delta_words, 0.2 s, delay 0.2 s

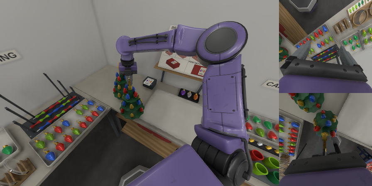R -62 368 453, 0 100 2, 100 0 8, 12. L -553 286 107, 1 100 0, -96 0 -27, 94. Base. Head -28 46. Camera 711, 0 72 69, 100 0 0

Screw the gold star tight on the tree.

R down 5 cw 3 close 12 L right 0 B500500500 E500499
